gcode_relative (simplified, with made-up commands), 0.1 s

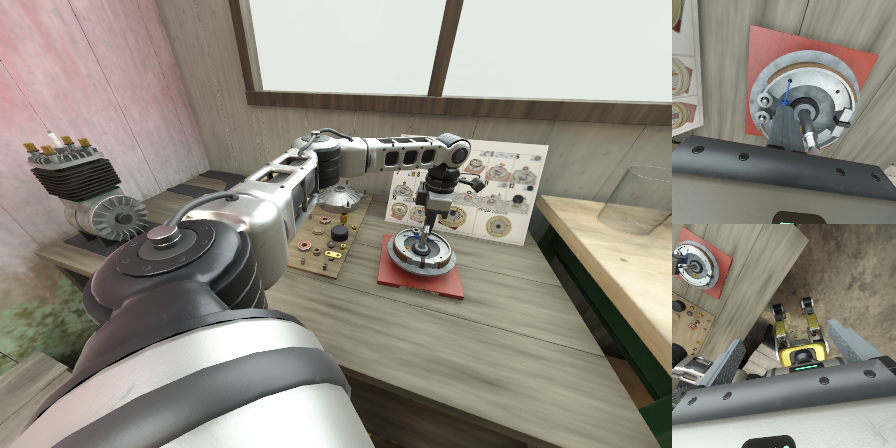R 340 25 488, 0 0 -100, 0 -100 0, 110. L 537 370 97, 0 0 -100, -72 -69 0, 0. Base. Head 60 35. Camera 85 76 448, 42 71 -57, 86 -51 0

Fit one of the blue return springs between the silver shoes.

T2 G91 G1 X-0.1 Y0.7 Z-4.9 A-0.2 B0.1 C0.0 S0.4
